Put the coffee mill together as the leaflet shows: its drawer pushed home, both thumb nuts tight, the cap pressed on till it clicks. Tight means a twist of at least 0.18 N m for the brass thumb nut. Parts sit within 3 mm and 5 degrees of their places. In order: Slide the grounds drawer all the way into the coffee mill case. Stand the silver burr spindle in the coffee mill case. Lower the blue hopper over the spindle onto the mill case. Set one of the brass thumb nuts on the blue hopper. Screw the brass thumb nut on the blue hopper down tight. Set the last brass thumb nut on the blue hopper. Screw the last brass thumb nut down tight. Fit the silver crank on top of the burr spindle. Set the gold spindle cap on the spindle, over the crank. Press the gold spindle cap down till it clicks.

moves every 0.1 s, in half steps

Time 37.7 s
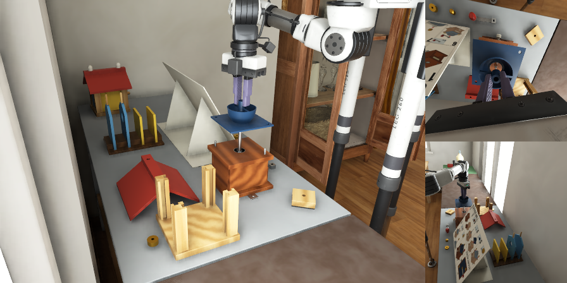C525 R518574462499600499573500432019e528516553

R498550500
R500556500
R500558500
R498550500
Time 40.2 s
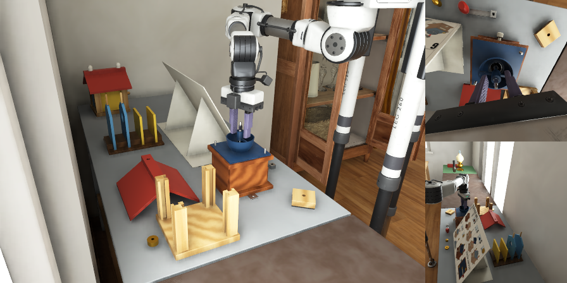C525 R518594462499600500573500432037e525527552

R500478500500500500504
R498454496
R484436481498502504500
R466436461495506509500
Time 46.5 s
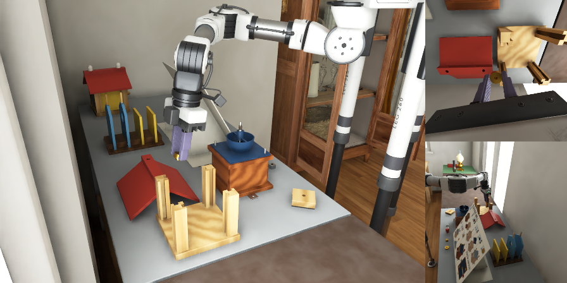C525 R480593429484598493562504421025e506526518

R564502627511472491500
R568502628522472478500
R565506625525472470500
R558508613525474468500
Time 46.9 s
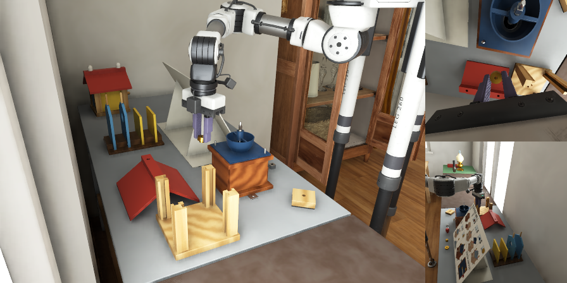C525 R493594455499600505577504436025e515523538

R546514588522480474500
R531520557514488483500
R515518531507494489500
R505510512
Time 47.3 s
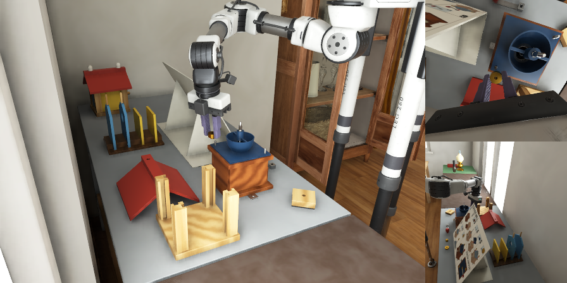C525 R498597466509599514582500442025e518523543

hold
R500500500
hold
R505504506
R511512511502500500500
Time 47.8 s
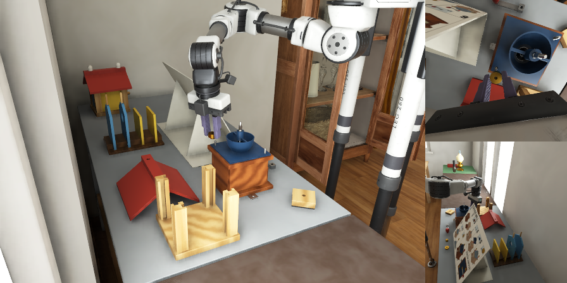C525 R499597466509599514582500442025e519523543

R511518513
R507520507
R502518504
R500518500
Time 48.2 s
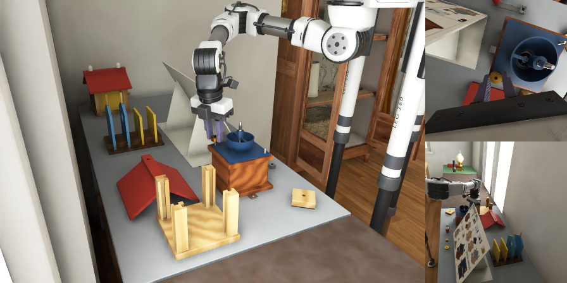C525 R500601468510598515582501442025e519525545

R500512500
R500506500
hold
hold
R500502500500500500510
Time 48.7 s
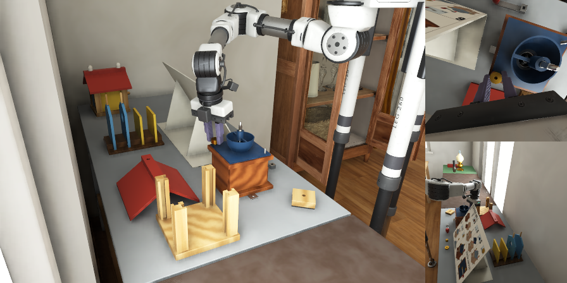C525 R500603468510598514582500442025e519525544

R500502500500500500505
hold
R500502500
hold
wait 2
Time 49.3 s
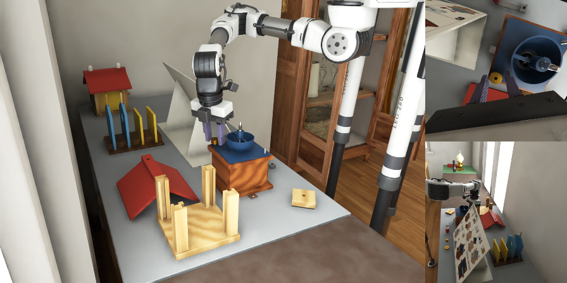C525 R500603468510598514582500442035e519526544

hold
hold
hold
R500500500498500500500
R500500500491500507500
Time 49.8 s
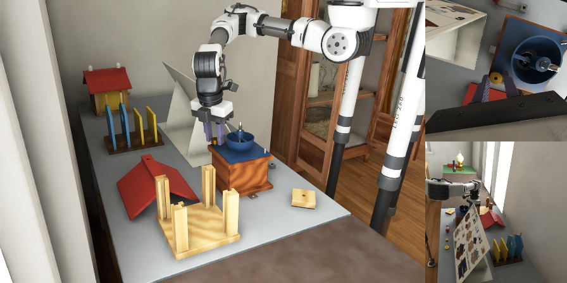C525 R500603468510599514582500442030e519526545

R500500500483500512500
R500500500479500514500
R500500500483500512500
R500500500491500507500
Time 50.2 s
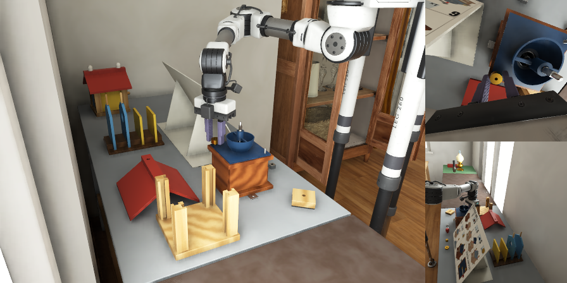C525 R500603468501600502582500442030e525528552

R500500500496500502500
hold
hold
R500500500500500500471
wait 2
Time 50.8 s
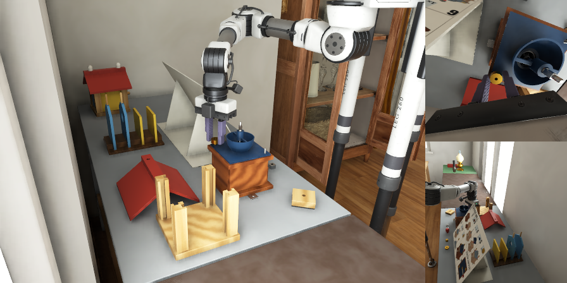C525 R500603468500600500582500442030e526528553

hold
hold
hold
R500500500500510500500
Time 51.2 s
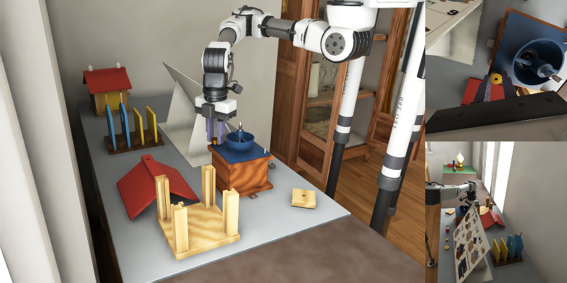C525 R500603468500600500582500442025e526528553

R500500500500550500500
R500500500500590500500
R500500500500612500500e500508500
R500500500500616500500
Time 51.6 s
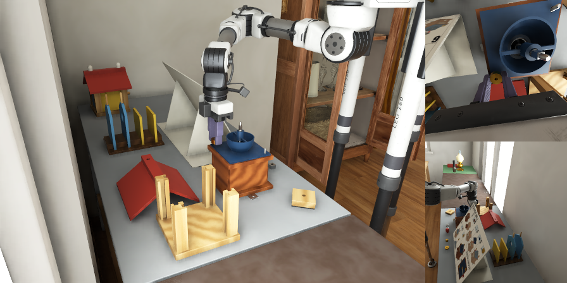C525 R500603468500600500541500409025e526528553

R500500500500616500500
R500500500500614500500
R500500500500614500500
R500500500500616500500
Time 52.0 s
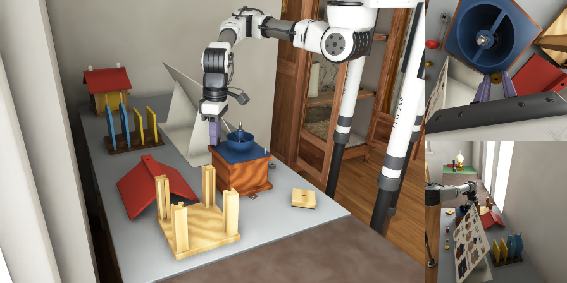C525 R500603468500600500462500408025e526529553

R500500500500616500500
R500500500500614500500e500506500
R500500500500614500500
R500500500500616500500
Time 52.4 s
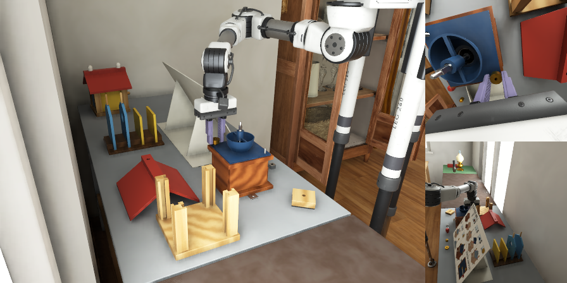C525 R500603468500600500406500465025e526529553

R500500500500616500500
R500500500500614500500
R500500500500614500500e500506500
R500500500500616500500
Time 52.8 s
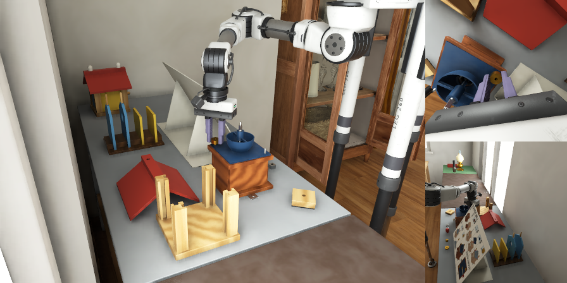C525 R500603468500600500410500544025e526530553

R500500500500616500500
R500500500500616500500
R500500500500614500500e500508502
R500500500500614500500
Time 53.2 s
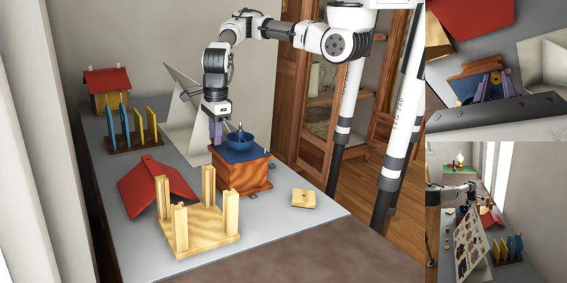C525 R500603468500600500472500596025e526530553

R500500500500616500500
R500500500500606500500
R500500500500566500500
hold
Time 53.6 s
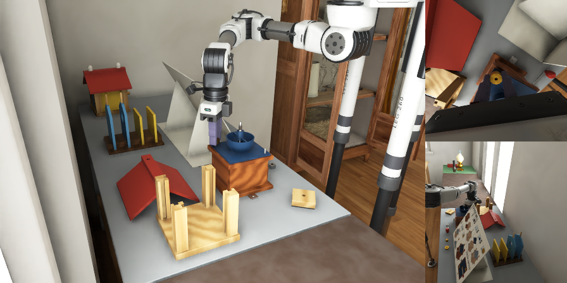C525 R500603468500600500539500592025e526531554

hold
R500500500500500500510
R500500500500500500505
hold
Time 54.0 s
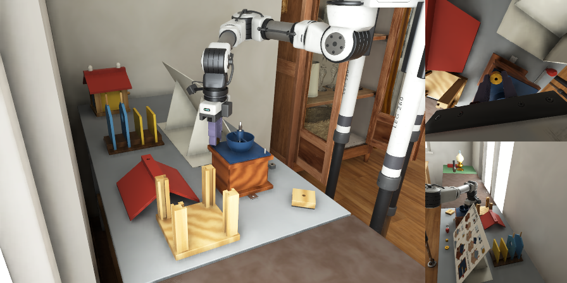C525 R500603468500600500540500591031e526531554

hold
hold
hold
hold
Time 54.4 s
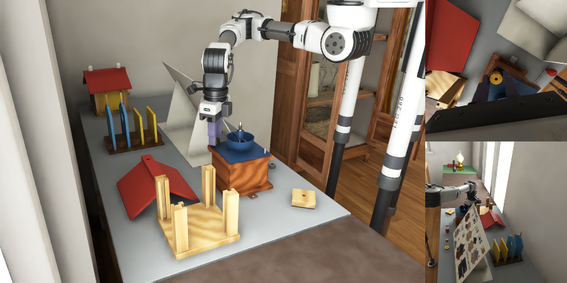C525 R500603468500600500540500592030e526531554

R500500500500474500500
R500500500500432500500
R502500500500404500500
R500500500500394500500e500502500
